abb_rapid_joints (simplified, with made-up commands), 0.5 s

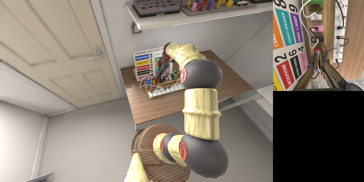R joints 4 -2 58 63 6 63 -112, 610 -11 142, -3 9 -100, -96 -26 0, 6. Torso joints 116. Base. Camera 44 192 812, 51 0 -86, 1 -100 0
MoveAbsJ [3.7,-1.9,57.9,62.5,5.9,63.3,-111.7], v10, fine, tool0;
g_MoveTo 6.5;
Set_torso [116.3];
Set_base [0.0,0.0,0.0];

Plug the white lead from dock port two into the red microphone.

MoveAbsJ [3.6,-1.6,58.1,62.5,5.9,62.9,-111.6], v10, fine, tool0;
g_MoveTo 26.6;
Set_base [-0.1,0.0,0.0];
